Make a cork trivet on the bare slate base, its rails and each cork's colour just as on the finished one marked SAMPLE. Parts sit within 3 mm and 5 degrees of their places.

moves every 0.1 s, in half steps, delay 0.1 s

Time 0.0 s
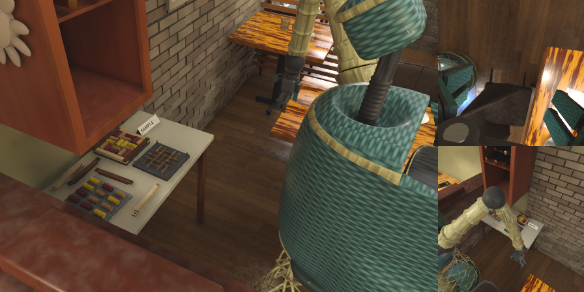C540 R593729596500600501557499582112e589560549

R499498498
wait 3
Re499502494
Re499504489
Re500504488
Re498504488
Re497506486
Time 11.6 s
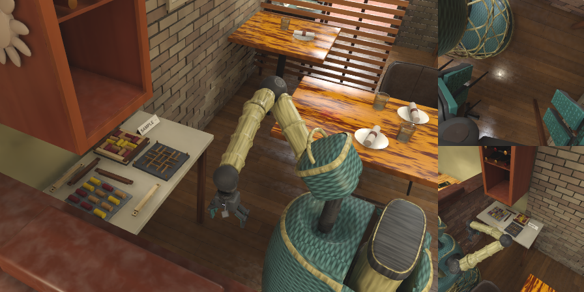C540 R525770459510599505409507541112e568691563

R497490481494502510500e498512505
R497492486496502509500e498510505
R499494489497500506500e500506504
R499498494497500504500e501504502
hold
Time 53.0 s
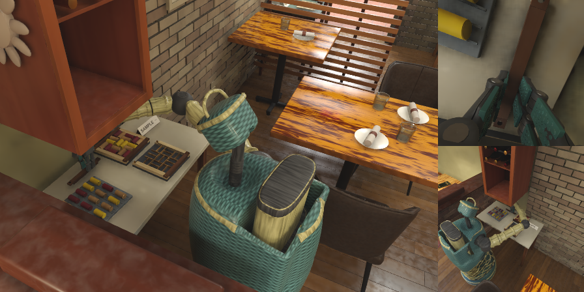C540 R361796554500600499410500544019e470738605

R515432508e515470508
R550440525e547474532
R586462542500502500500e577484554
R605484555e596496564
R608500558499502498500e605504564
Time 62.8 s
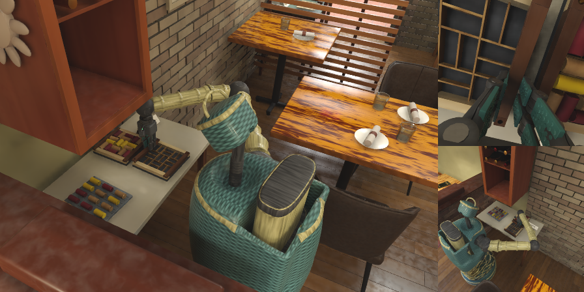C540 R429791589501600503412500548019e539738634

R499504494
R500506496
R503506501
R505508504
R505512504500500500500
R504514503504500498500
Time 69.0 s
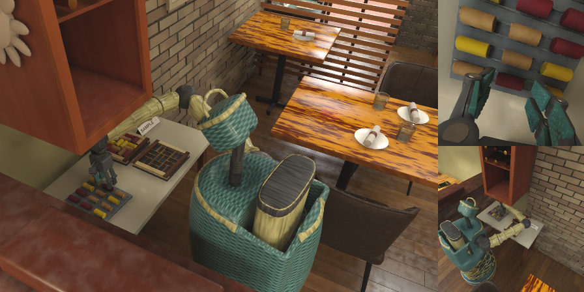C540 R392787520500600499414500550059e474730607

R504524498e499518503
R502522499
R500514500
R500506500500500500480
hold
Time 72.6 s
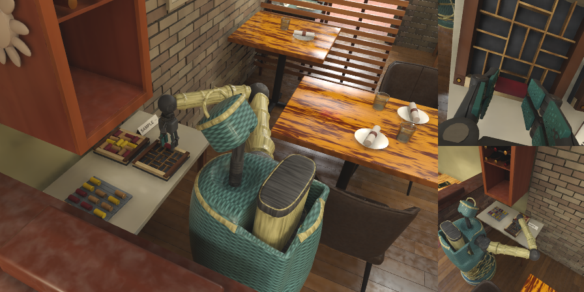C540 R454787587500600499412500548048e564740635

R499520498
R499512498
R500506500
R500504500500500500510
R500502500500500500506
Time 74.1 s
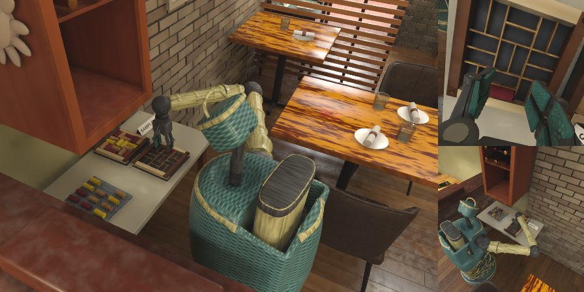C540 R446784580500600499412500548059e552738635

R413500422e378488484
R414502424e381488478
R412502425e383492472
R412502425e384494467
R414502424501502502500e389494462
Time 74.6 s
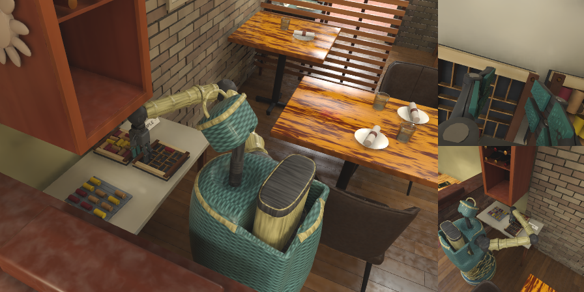C540 R422785559501600499413501549059e519734630

R414502424e393494457
R411504423e394492450
R412504425e399496447
R412502425e404498445
R412504425e405496437
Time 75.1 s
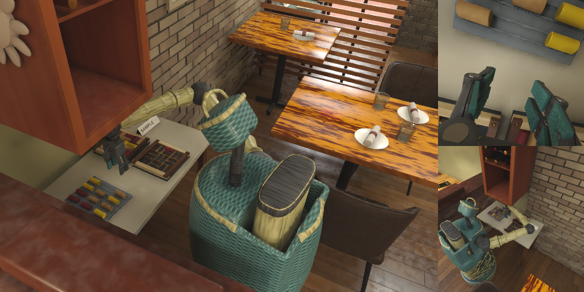C540 R398785538501600500413501549059e489732617

R412504425499502503500e410498435
R414502424e413504431
R417502429e419502430
R428502439e435498437
R446502454e454498452
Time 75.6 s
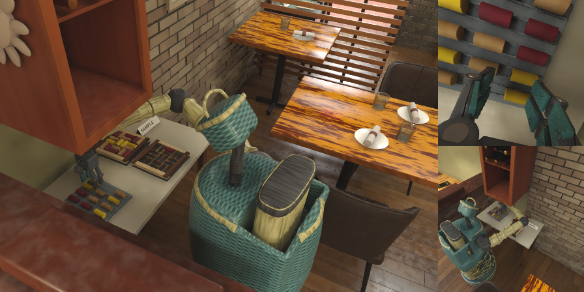C540 R375786518501600499414501550059e464732599

R464502472e469502467
R479500486
R492500493
hold
hold
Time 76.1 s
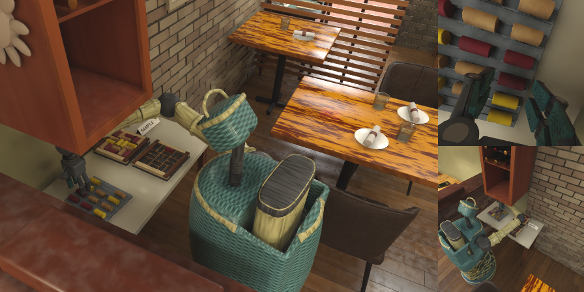C540 R366787510500600499414500550059e456732590

hold
R500510500
R500522500
R500528500
R500522500e498516501
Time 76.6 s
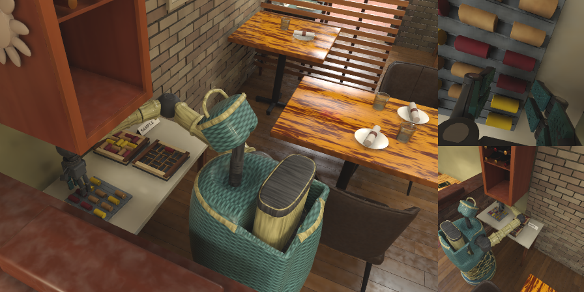C540 R366790510500600499413500550059e456733591

R500514500
R500508500499500498480
hold
hold
hold
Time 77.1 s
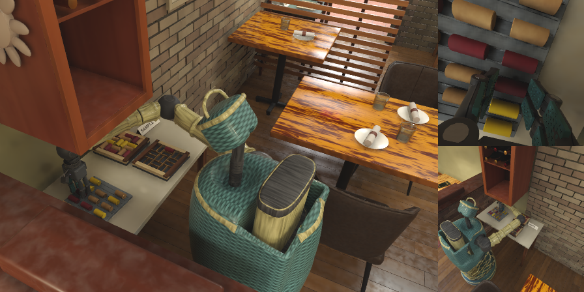C540 R366792510500600499413501550048e456735591

R500498500
R500488500
R503474501
R510454506e511478508
R524444515e520472516
R552452533e542480541
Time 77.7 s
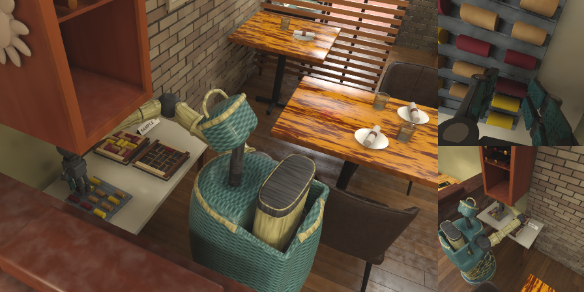C540 R367787511500600499413501550048e457732591

R579472550e565488563
R592490562e580496573
R594500561e584502571
R596504560501498497500e586504567
R596504560e589506564
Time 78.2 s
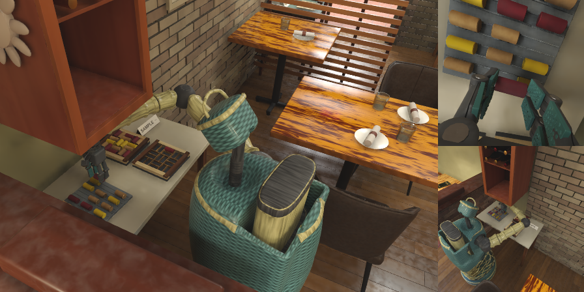C540 R387780524499600499414500550048e474729607

R597504562e594508561
R596506560e599508558
R594506561499498498500e600508551
R594506561e606514550
R597506562e610512543
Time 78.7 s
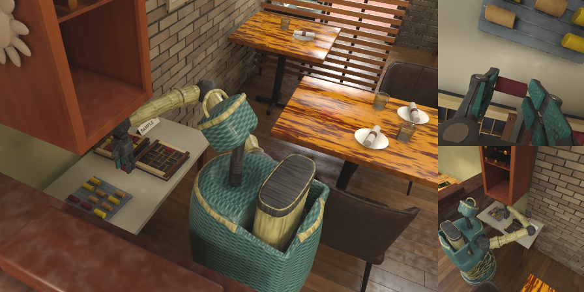C540 R413782540499600499413500549048e501731623

R593506559e608510537
R578504549e591508526
R559504539e570508517
R538504525e546504509
R523502513e529504507
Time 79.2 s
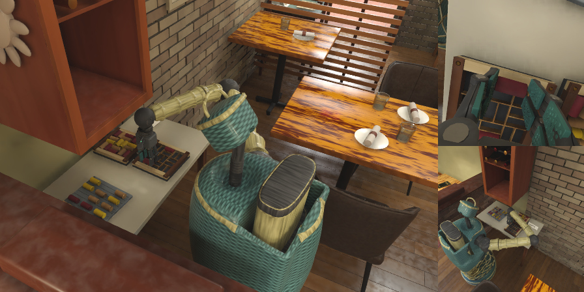C540 R435783554499600499413500549048e527734632

R509500504502498499500
hold
R500500500
hold
R500502500
R499514498
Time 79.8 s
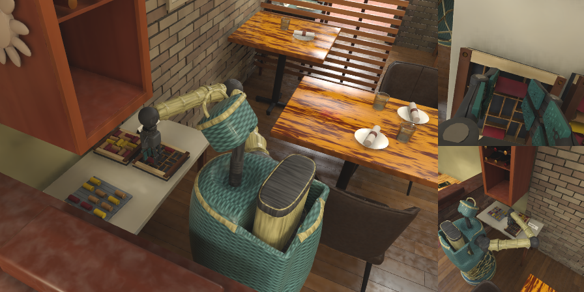C540 R438783556500600499412500548048e531734633

R501528497
R501532497
R499528498e498516501
R499522498e498516501
R500516500
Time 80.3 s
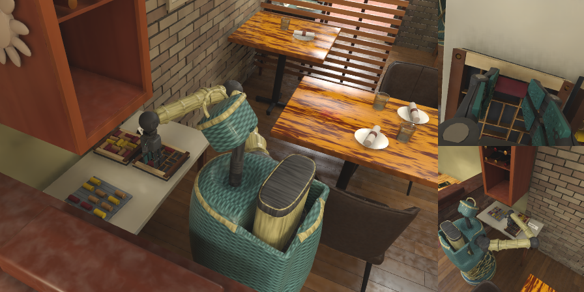C540 R438789556500600499412500548048e530737633

R500508500
R502502499500500500510
R500500500500500500506
R500500500
hold
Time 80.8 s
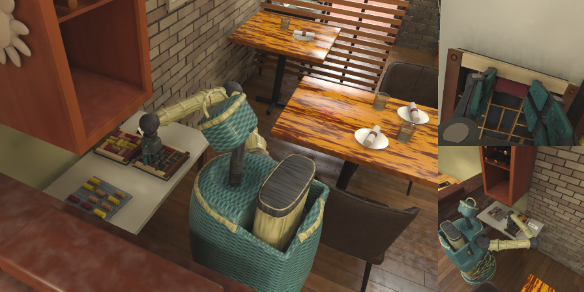C540 R438792556500600499412500548057e530738633

R499498498
R499486498
R497474495
R484470475e468484492
R469472451500502500505e437486484
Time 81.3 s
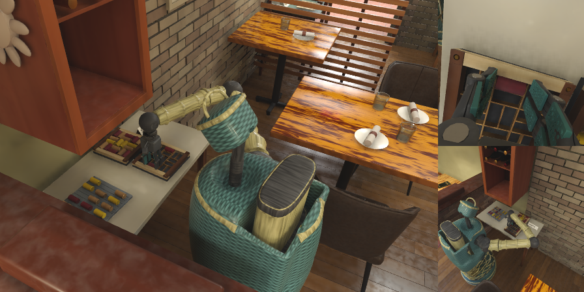C540 R438789556500600499412500548054e530736633

R451482426e406484473
R442494409e387482463
R437502400500502500500e382486457
R437504400e382492450
R438506402e390494448
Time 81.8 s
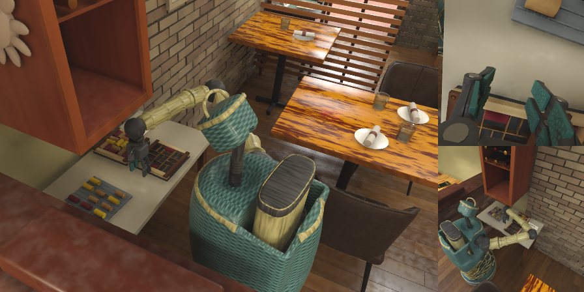C540 R425785536500600500413501549059e505732625

R440506405e397494444
R450504420498502501500e415498448
R461504437e436500457
R475502461
R486500478
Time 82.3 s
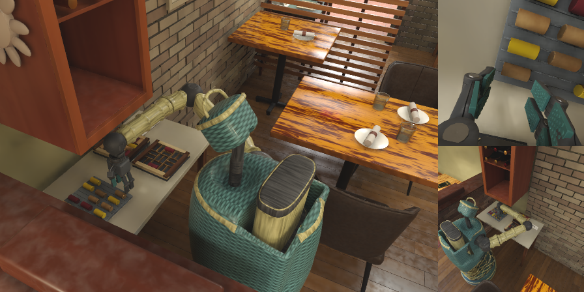C540 R410787513501600499414501550059e480731611

R494500489
R498500496
hold
hold
R500510500
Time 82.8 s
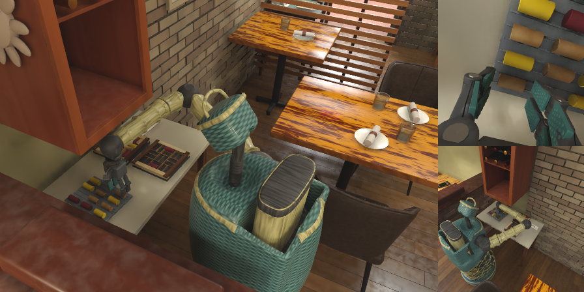C540 R408787510500600499414501550059e477730609

R501522502
R501524502e498516501
R500520500e499516503
R500514500e496510497
R500508500500500500480
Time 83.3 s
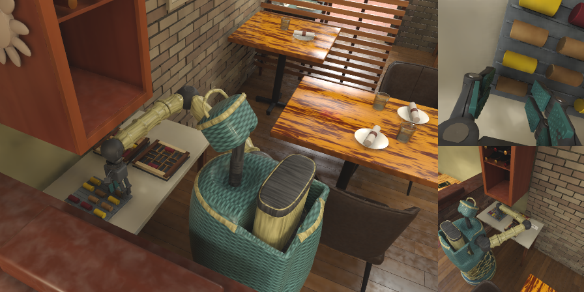C540 R408792510500600499414501550059e477733610

hold
hold
hold
R500496500
R500486500
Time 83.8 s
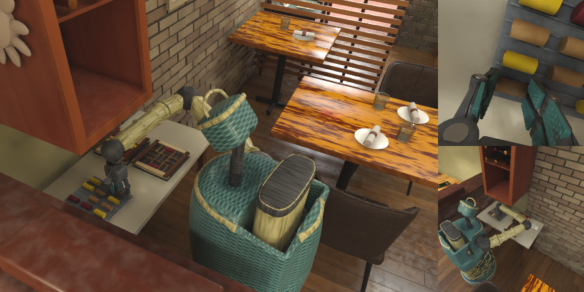C540 R408792510500600499414501550048e477733610

R501472502
R510456510502506499500e515476508
R524446523502514499500e528474514
R547456550500528500500e563478537
R567474573500544500500e593484555
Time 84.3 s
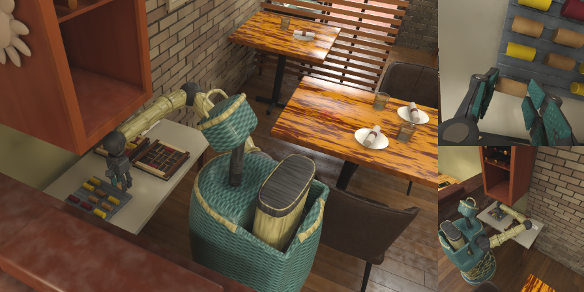C540 R412782514500600499418500557048e480729611

R578492585499556498500e609496559
R579502587499560498500e616500556
R579506584501562497500e618502550
R578504583501564497500e618502543
R576506582501564497500e623506539
